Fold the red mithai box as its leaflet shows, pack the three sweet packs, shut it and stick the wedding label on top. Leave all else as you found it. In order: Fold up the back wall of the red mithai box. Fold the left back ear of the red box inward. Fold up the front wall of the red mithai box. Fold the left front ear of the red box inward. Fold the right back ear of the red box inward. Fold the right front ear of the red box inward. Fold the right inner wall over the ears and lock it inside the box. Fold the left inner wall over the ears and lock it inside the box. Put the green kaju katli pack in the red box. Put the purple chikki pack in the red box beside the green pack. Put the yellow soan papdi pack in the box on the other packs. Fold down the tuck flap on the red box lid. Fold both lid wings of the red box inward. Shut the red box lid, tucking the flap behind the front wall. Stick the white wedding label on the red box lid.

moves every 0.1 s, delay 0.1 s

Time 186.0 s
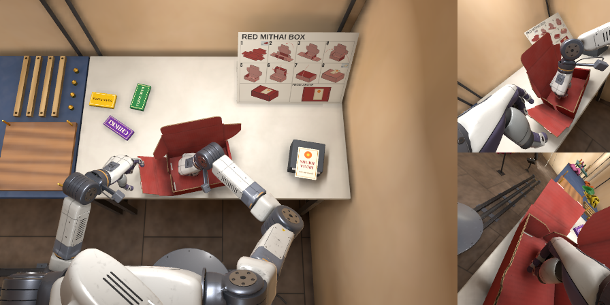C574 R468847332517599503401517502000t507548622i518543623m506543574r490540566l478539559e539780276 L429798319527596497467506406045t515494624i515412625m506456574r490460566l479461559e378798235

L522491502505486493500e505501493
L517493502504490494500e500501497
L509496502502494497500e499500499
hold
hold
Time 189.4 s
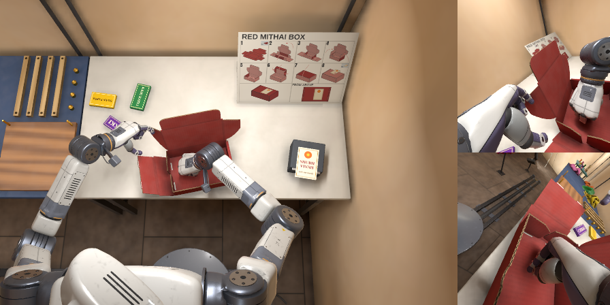C574 R468847332517599503401517502000t507548622i518543623m506543574r490540566l478539559e539780276 L429807350539592499447521418045t515495624i515412625m506456574r490460566l479461559e359786262

R503505499t508491503i498512503 L476499470511513510500
R502501499t507484503i497519503 L477503469512514508500
R501495500t507479502i497524503 L478507468513514506500i500502500
R501490500t507481502i497524503 L477512467514513504500
R505486503500500501500i497519502 L478519464516511500500
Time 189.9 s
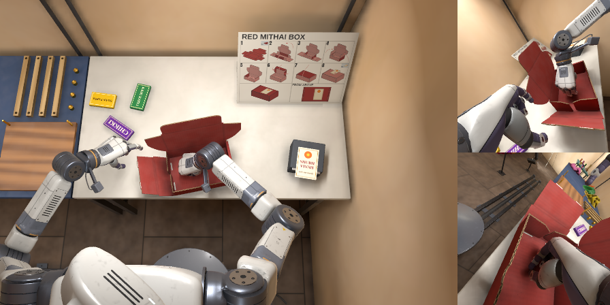C574 R468846332517598503401517502002t512534624i516557625m506543574r490540566l478539559e539780276 L417808336527596510427527437046t515495624i515410625m506456574r490460566l479461559e344780251

R513487505500499502500i499506500 L479526463517511497500e477485450
R527491510500498505500 L480529464517510495500e485487452
R538497514500497507500i500499500 L483531468517509494500e497495454
R539500515500498507500 L494531475517505491500
R530500511500498505500 L505532482516501488500
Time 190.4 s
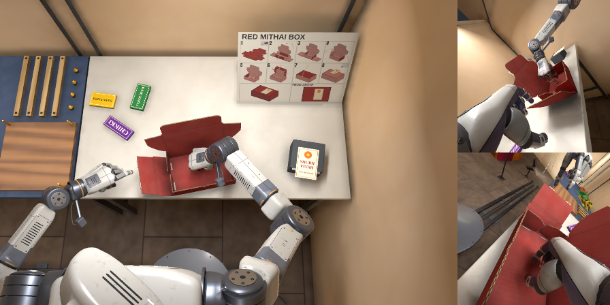C574 R479842336510599503401510499014t515526624i515568626m506543574r490540566l478539559e545777275 L408820320536588531421547459046t515495624i515411625m506456574r490460566l479461559e334774228

R516500506 L513532488515498487500
R506500502 L516531491514498487500
R500500500500500500500 L516527493513498488500
L513521495510498490500
L507512497506499495500
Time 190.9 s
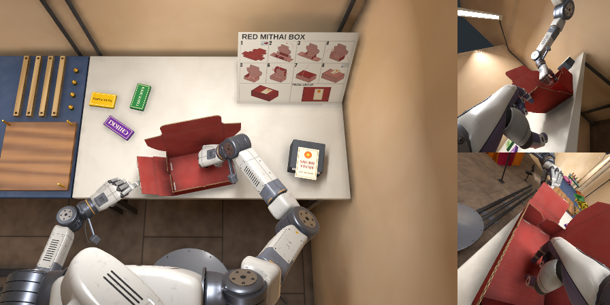C574 R484842338507600504400507498014t515526624i515567626m506543574r490540566l478539559e549775274 L415833315552569551435570471046t515495624i515411625m506456574r490460566l479461559e358788212

hold
hold
hold
hold
hold
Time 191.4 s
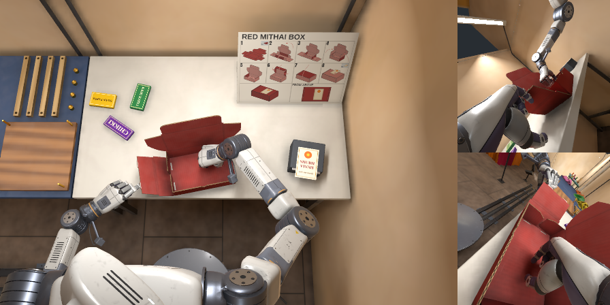C574 R484842338507600504400507498014t515526624i515567626m506543574r490540566l478539559e549775274 L416835315554566553437573473046t515495624i515411625m506456574r490460566l479461559e364791211

L501499499
hold
hold
hold
R500504500
R500509500
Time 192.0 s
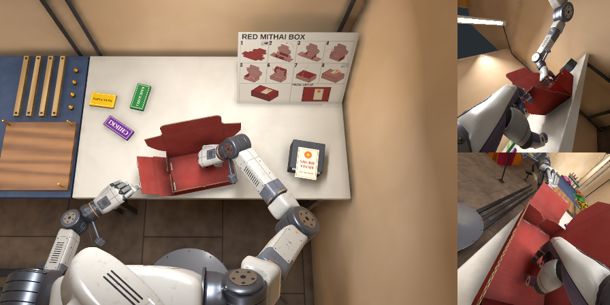C574 R484842338507600504400507498014t515526624i515567626m506543574r490540566l478539559e549775274 L416835314553566553437573473046t515495624i515411625m506456574r490460566l479461559e364791211

R500514500 L503498501500499500500
R500516500 L509494502501499500500
R499514499 L518488504501499501500
R500512499 L526483506501500502500
Ri500503500 L533480509501500503500e498502506
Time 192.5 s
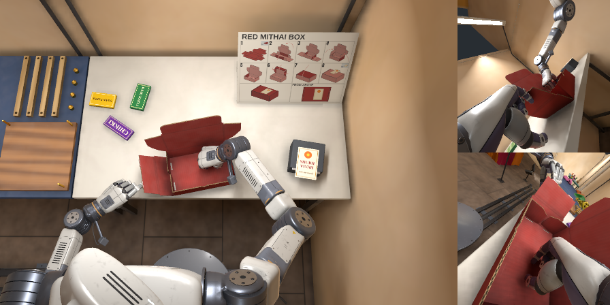C574 R484846338506600504400506498013t515526624i515564625m506543574r490540566l478539559e547777274 L420832315552566554437573473046t515495624i515411625m506456574r490460566l479461559e365791210

R503511499 L538482511501500503500e497503511
Ri499506501 L540486512500500505500e497504515
Ri499507502 L541491512499500506500e497504520
Ri499508503 L539496512498501508500e493503528
Ri499509503 L536502512497502509500i500500501e490501535
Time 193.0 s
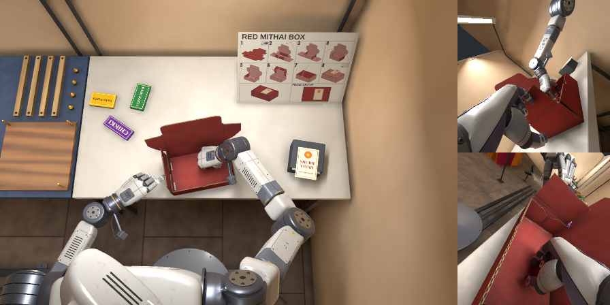C574 R483847338505600504400506498012t515526624i516563623m506543574r490540566l478539559e546777274 L438825320547569554431568473045t515495624i515412625m506456574r490460566l479461559e364792216

Ri499510503 L529506512495503511500i500500501e491501537
Ri499510503 L524508511494504512500t500499500i500500501
Ri499511503 L519509511491505515500i500499500
Ri498512503 L514510511489505517500i500497499
Ri498513503 L508511511488504518500t501490500i501507499m500500499r500500499
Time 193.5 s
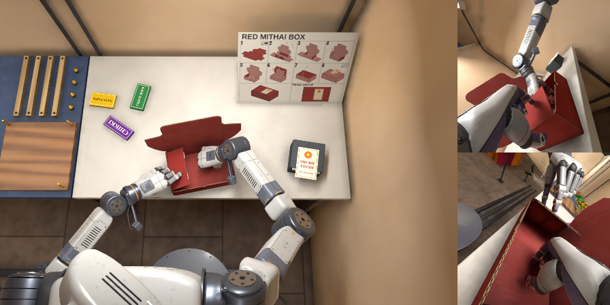C574 R483846338505600504400506498012t515526624i516563625m506543574r490540566l478539559e546777274 L450828324535582545418550473044t515494624i515414626m506456574r490460566l479461559e364794231

Ri498514502 L505511511488503518500t501479499i502519499m500500497r500500497l500500498
Ri499514502 L503510509489502515500t502469496i503530496
L502508507492502512500t499505500i499497500m500500501r500500501l500500501
Ri498515502 L501505505495501507500t499513500i499486500
Ri498515502 L502504504498501503500t498517501i498478501
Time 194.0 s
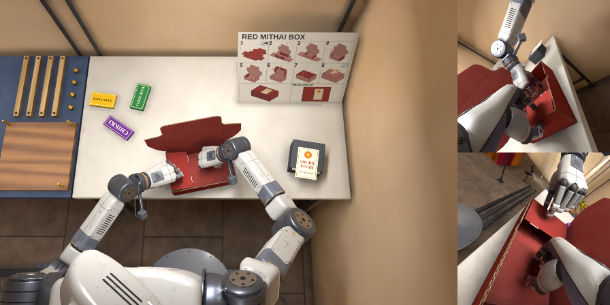C574 R484846338505600504400506498013t515526624i515564625m506543574r490540566l478539559e546777274 L451832326514595529407523471031t515485624i515421625m506456573r490460566l479461559e375797242

Ri498516502 Lt499508500i499487499
Ri498516502 Lt500501500i499493500
Ri498517502
Li500501500
Lt500499500i501503500
Ri498518502 L500502503i501504500
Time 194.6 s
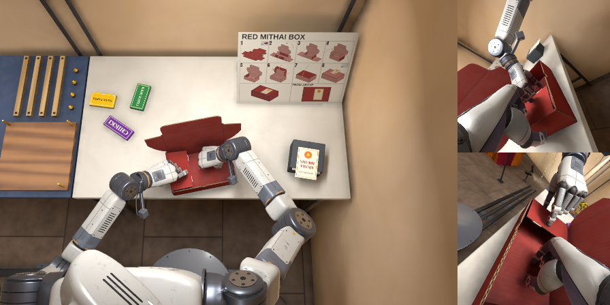C574 R484846338505600504400505498013t515526624i515565625m506543574r490540566l478539559e546777274 L452833327514595528407523471044t515491624i514409625m506456574r490460566l479461559e375797243

L500503503i501505501
Ri498519502 Li501506501
hold
Li501505500
Ri498519501
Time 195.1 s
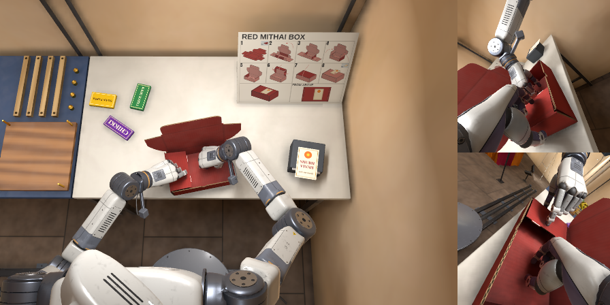C574 R484846338505600504400505498013t515526624i515566625m506543574r490540566l478539559e547777274 L452833327514595528407523471041t515491624i515414626m506456574r490460566l479461559e375797243

Ri498520501 L500501502i500504500
Li500503500
hold
Ri497520502 Lt500499500i500503500
L500503503498500503500t500496500i500505500r500500499
L501504504496500506500t501490500i501510500m500500498r500500497l500500498
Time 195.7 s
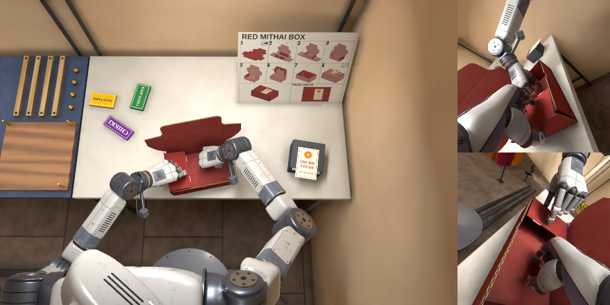C574 R484846338505600504400505498014t515526624i515567625m506543574r490540566l478539559e547777274 L452833327514595528407523471039t515490624i515416625m506456574r490460566l479461559e375797243

L502506505493501510500t501478497i502522497m500500497
L503508506491501514500t503466492i504535491m500500497r500500497l501500497
L503509507490501516500t503461488i505538487m500500497r500500497e508494534
L504508507490501517500t502477493i502517494e504491540
L505508507491501516500t500493499i499497502m500500499r500499500e502489540
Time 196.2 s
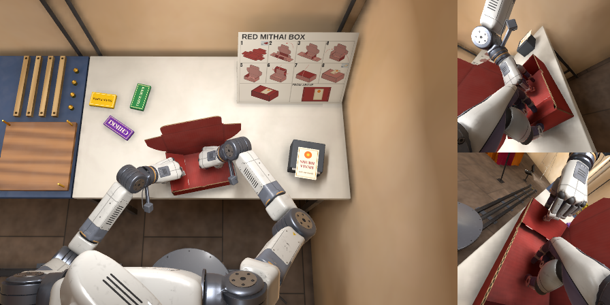C574 R484846338506600504400506498014t515526624i515566625m506543574r490540566l478539559e547777274 L451835328498598518404503471011t516476623i518443621m506456571r490460562l479461557e379796251

Ri498521502 L505508507492501515500t498502501i497487504m500500502r500500502l499500501e505489537
L503508506494501515500t499501501e508490530
L500507504495500515500t499496500i499496502
Ri498521501 L499505502495500515500t499498500i499493502m500500503r500500503l501500503
L497505502495500515500t499491499i500501501m500500502r500500502l501500502
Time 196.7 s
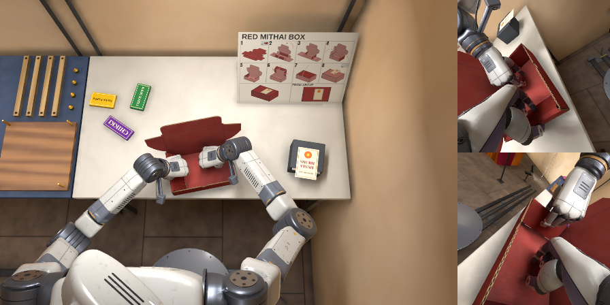C574 R484846338505600504400505498014t515526624i515567626m506543574r490540566l478539559e547777274 L451838329472596507407475473018t516479624i516435623m506456572r490460564l478461557e382791267

L498504502495500513500t501480495i502515495m500500499r500499499l501500499
L497504502496500512500t500488498i501513497m500500497r500500497
L497502501497500508500t500489498i501513497m500500497r500500497
L496501501498500505500t501488498i502512497m500500497r500499498l500499498
L494501501t501486497i502514496r500499498
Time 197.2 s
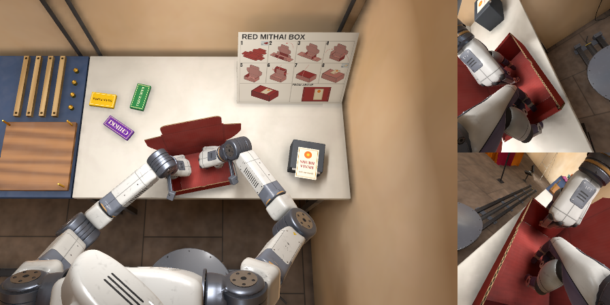C574 R484846338505600504400505498014t515526624i515568625m506543574r490540566l478539559e547777274 L450838328453588501414455475012t515473624i515435624m507456570r490460563l479461557e388789274

Ri497520501 L494501501t501486496i502516495
L494501500t501485496i503517494m500500499l500500499
L494501500i503519493r500500499
Ri498517501 Lt502484495i504520493m500500499
Ri498515501 L497501501
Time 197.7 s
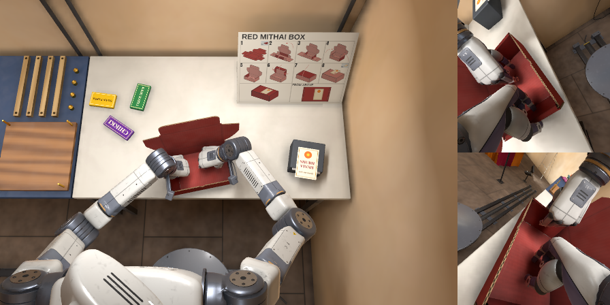C574 R484846338505600504400505498016t515526624i514571626m506543574r490540566l478539559e547777274 L448838328453588501414455475011t515471624i515434624m507456568r490459561l478460555e387789273

Ri498514501 Lt502482494i504522492m500500499r500499499l500500499
Ri498513501 Lt501482494i503524491
Ri498512501 Lt500481493m500500499
Ri498511501 Lt501480493i504525490r499500499
Lt502480493i505526490
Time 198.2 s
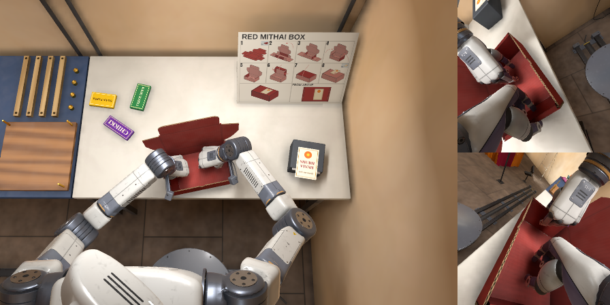C574 R484846338505600504400505498016t515526624i514571626m506543574r490540566l478539559e547777274 L448838328453588501414455475009t515470623i515435624m507456567r490458560l478460554e387789273

Ri499510501 Lt502477492i505528488m500500499l501499499
Ri499510501
Ri499509501 Lt501476491i500523489r500499499
Lt504474490i502520490
Ri499508501 Lt505473489i503521489m500499499
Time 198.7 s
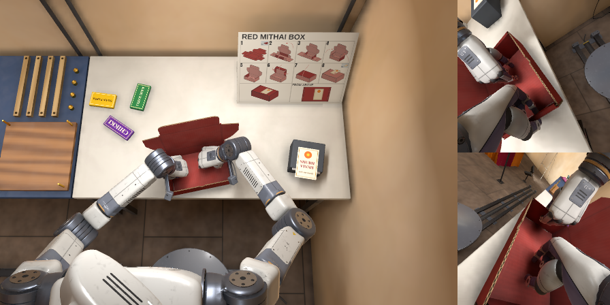C574 R484846338505600504400505498016t515526624i514570626m506543574r490540566l478539559e546777274 L447838327452588500415454475001t514466623i517445622m507456566r490458558l479459553e387789273

Lt505471488i504522489r500500499l500500499
Ri499507501 Lt506471487i505523488
Ri499507501 Lt506470486m500500499r500500499
Ri499506501 L501500503501500498500t506472488i504522489r500499499
L500500502502500494500t505477491i503518492m500500499l500499499
Ri500506501 L499499502504499490500t505480493i503515494m500500499r500499499
Ri500505501 L498498501505499486500t504483494i501513494r500500499
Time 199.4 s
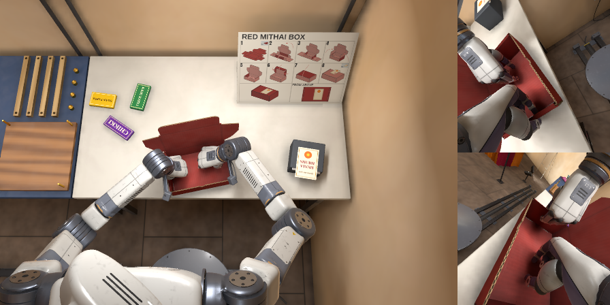C574 R483846338505600504400505498015t515526624i514569625m506543574r490540566l478539559e546777274 L447838328457590502412459475000t516465623i520445623m507455564r490457557l478458552e383790271

L496498500505500483500t503485495i499514493
L496498500505500481500t502486496i499513494
L495498500505500482500t503485496i500515494
Ri499504502 L495500501505499483500t503486496i501515494
L496504501504499487500
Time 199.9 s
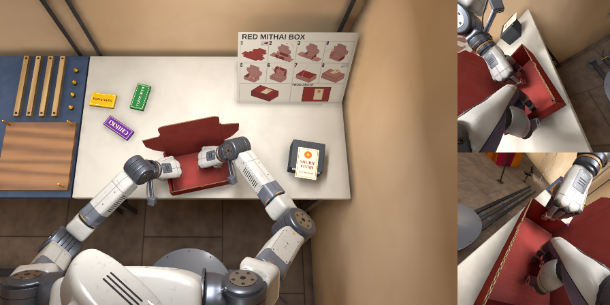C574 R483846338505600504400505498015t515526624i515569625m506543574r490540566l478539559e546777274 L446837327482598509405485472000t515463623i516444623m507455563r490457556l478458551e374792262

L497510502503499491500t504488496
Ri500504501 L498514502t505489496
L498518502500500499500
L498519502i502513495
Ri500503500 L497520501
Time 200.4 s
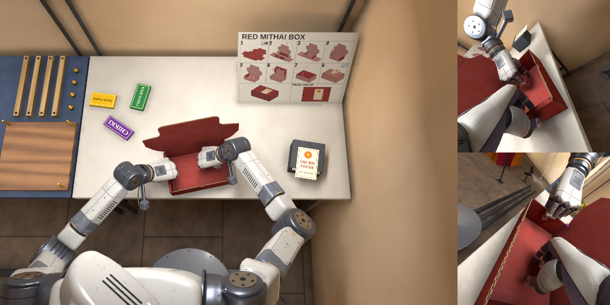C574 R483846338505600505400505498015t515526624i514568626m506543574r490540566l478539559e546777274 L446838327496599514404500471000t516464623i517445623m507455563r490457556l478458551e370792257

L497519501t500484494i502510496
L497520500498500502500
Ri501502500 L497520500
hold
L496519500498500502500
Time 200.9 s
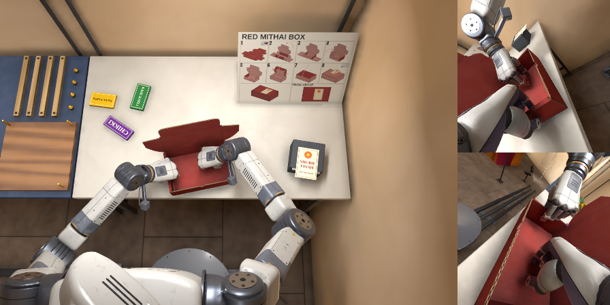C574 R483846338505600505400505498015t515526624i514569625m506543574r490540566l478539559e546777274 L447840328496599515404501471000t516465623i517446622m507454561r490457556l478458551e371792257

Ri501501501
hold
hold
R504506499 L496516500t502480493i502512495
R504498499i501500501 L496513500t502475490i503517492
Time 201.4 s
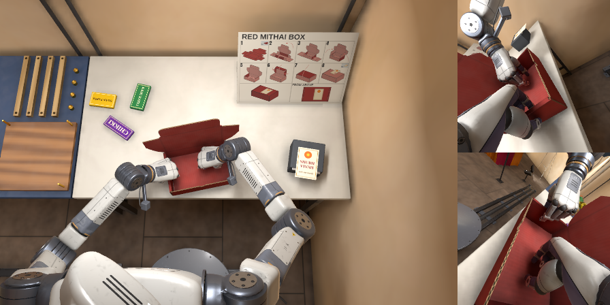C574 R483846338505600505400505498015t515526624i515569625m506543574r490540566l478539559e546777274 L447840328496599515404500471000t516465623i517446622m507454560r490457556l478458551e371793257

R503488500 L496509500498500501500
R502475502499500499500i501498500e513489503 L496505500499500500500t502474489m500501502
R503461503500502500500i499498499 L496502500i503518492
R506453502500504501500 L496501501
R512453502500507502500 L497501501
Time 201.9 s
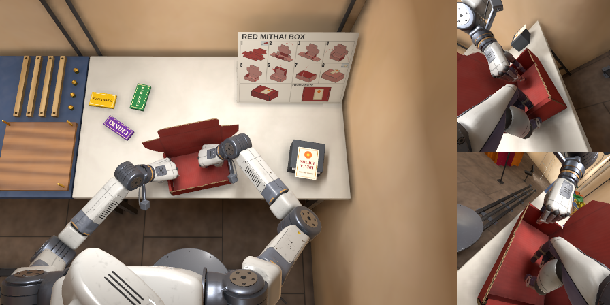C574 R485838338507600504400507499015t515526624i516568626m506543574r490540566l478539559e551774274 L446840328496599514404500471000t516464623i517446623m507455562r490457556l478458551e370793256

R518459502499510503500 L498501500500501500500
R528473503499514505500 L494501501500503500500t502476490i501520490
R535484504500517506500 L487501503500505500500
R539492505500518507500 L477501506499507500500
R540494505500519507500 L470501508499509500500
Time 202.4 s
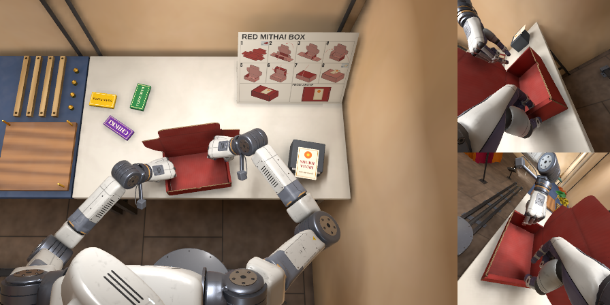C574 R495821339501600503402500518014t515526624i515567625m506543574r490540566l478539559e562768268 L444840328496599514403500474000t516464623i517445623m507455562r490457556l478458551e367792257

R540494505500519507500 L466501508500510500500
R538493506501519507500 L467501508500510500500
R532490509501519507500 L473501506500509500500
R527488513502519507500 L480501506500507500500t503482493i503515493
R521486516502518508500 L488501504t501494498i501505498
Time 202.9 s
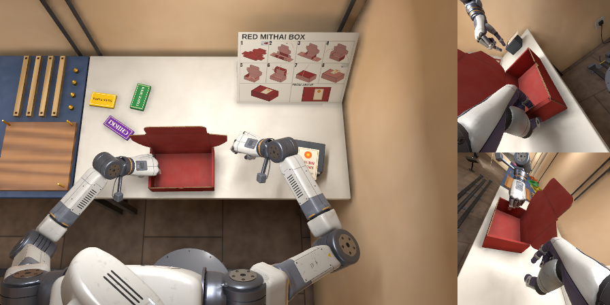C574 R513817342490599505413489547014t515526624i515567625m506543574r490540566l478539559e572763256 L429840332498599514401500489000t515464623i517445623m507455562r490457556l478458551e357786261

R518485518502518508500 Lt500501500i500499500
R517485518502518508500 Lt500503500i499497500
R516486517502518508500 L500500499t500505500i499495500
R513488514502515507500 L500496499t500509500i499490501m500501505r500501502l501502502
R510491512502512505500 L500488499499500500500t500507501i499490502m500501506r500502506l500501503
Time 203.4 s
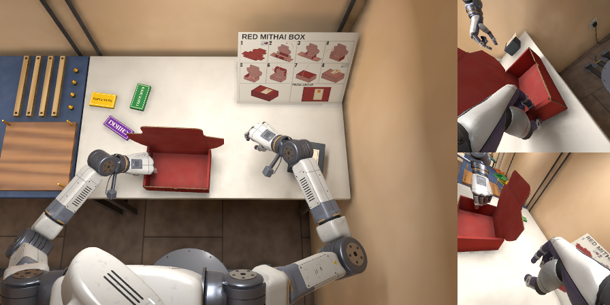C574 R522809351479597514435476572014t515526624i515567625m506543574r490540566l478539559e575761251 L426840333499599514400500493005t515468624i516441623m507455563r490457556l478458551e356785261

R505494507501507503500 L500476500498498500500i499494502m499501508r500501505l500501504
R502498503 L499467499496496499500m499500504r500501503l500501503
L498464498495494499500m500499504r500500502l501502504
L498469498495494499500t500499500m500500502r500500502
L498481499497495500500m500500502r500500502l501501503
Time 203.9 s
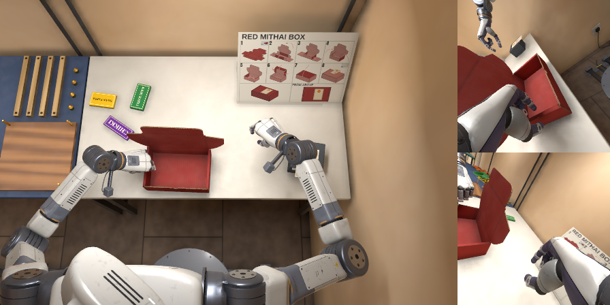C574 R524807354476596517443472577014t515526624i515567625m506543574r490540566l478539559e575761251 L426828332499600510401500488015t515474625i515432626m506456571r490459562l478460556e353783263

Lm500500502r500500502
Lm500500502r500500502
hold
Lr500501501
Lr500501501
hold
L501499499
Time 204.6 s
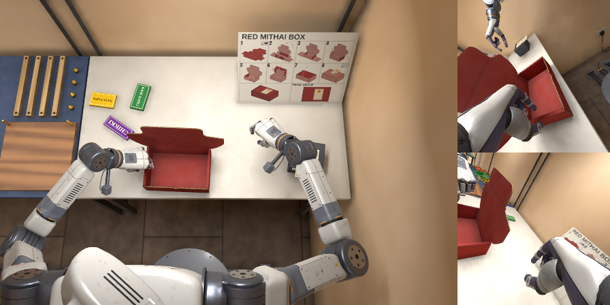C574 R524807354476596517443472577014t515526624i515567625m506543574r490540566l478539559e575761251 L425824332499600507401500484014t515473625i515433626m506456574r490460566l479461559e352782263

L501499498
hold
hold
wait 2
L500499500e502503499
R500499500e503501500 Le501507501
